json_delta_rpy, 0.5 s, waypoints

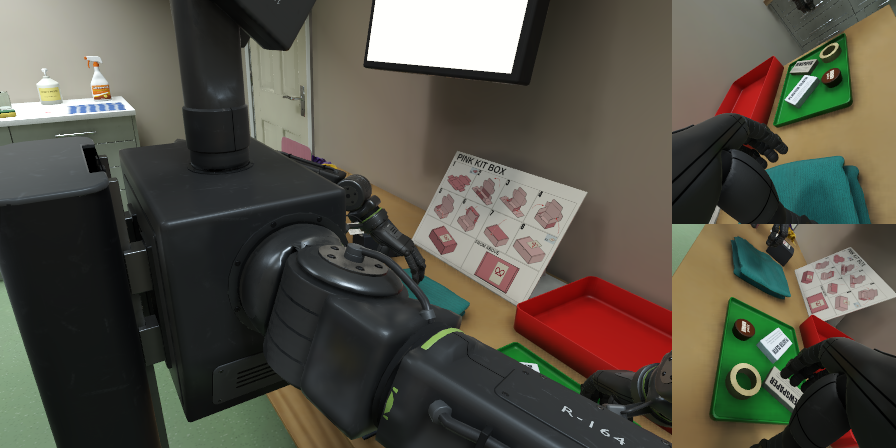R 449 -250 887, 4 6 -100, 50 86 7, 65, tips 13 0 105, 17 78 105, 4 78 105, -11 78 103, -23 78 91. L 451 201 886, 4 -6 -100, -57 82 -7, 65, tips 13 0 104, 18 -78 105, 4 -78 105, -11 -78 102, -24 -79 90. Base. Camera -80 -482 1379, 45 80 -40, 87 -49 0

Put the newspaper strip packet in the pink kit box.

{"right": {"position": {"x": 106.2, "y": 73.2, "z": -31.7}, "rotation": {"roll": -3.5, "pitch": 2.0, "yaw": -2.2}, "grip": 0.86, "thumb": {"thumb_x": 0.0, "thumb_y": -2.0, "thumb_z": 0.0}, "index": {"index_x": 0.0, "index_y": 2.0, "index_z": 0.0}, "middle": {"middle_x": 0.0, "middle_y": 2.0, "middle_z": 0.0}, "ring": {"ring_x": 0.0, "ring_y": 2.0, "ring_z": 0.0}, "little": {"little_x": 0.0, "little_y": 4.0, "little_z": -1.0}}, "left": {"position": {"x": 52.7, "y": -149.1, "z": -6.2}, "rotation": {"roll": 2.7, "pitch": 1.7, "yaw": 11.7}, "grip": 0.93, "thumb": {"thumb_x": 0.0, "thumb_y": 5.0, "thumb_z": 0.0}, "index": {"index_x": 0.0, "index_y": -5.0, "index_z": 0.0}, "middle": {"middle_x": 0.0, "middle_y": -5.0, "middle_z": 0.0}, "ring": {"ring_x": 0.0, "ring_y": -5.0, "ring_z": 0.0}, "little": {"little_x": 0.0, "little_y": -4.0, "little_z": -2.0}}}
